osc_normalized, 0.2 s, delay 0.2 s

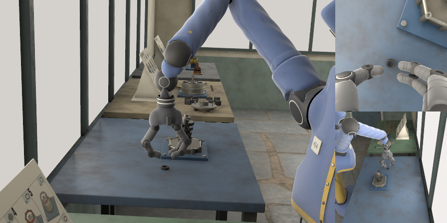R 530 -372 44, -3 0 -100, -100 -4 3, 30, tips 0 -27 159, 15 25 160, -15 26 160. Base. Camera 868 1188 567, -21 -95 -22, -98 21 3

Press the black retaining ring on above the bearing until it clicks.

[-0.001, 0.005, 0.003, 0.000, 0.000, 0.000, 0.60, 0.000, 0.000, 0.000, 0.000, 0.000, 0.000, 0.000, 0.000, 0.000, 0.000, 0.000, 0.000]
